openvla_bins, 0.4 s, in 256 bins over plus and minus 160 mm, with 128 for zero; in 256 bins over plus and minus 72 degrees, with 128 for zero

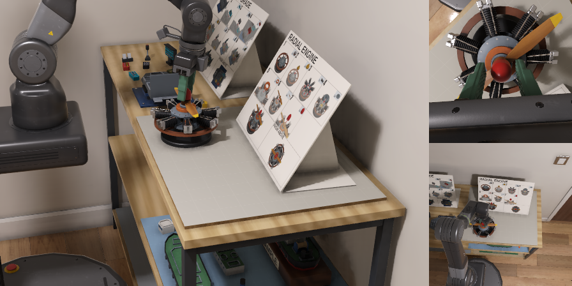R -78 -134 1833, -15 86 48, 33 -42 85, 41. Base. Camera 836, 1 -90 -44

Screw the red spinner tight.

128 129 128 128 94 100 94 128 128 128
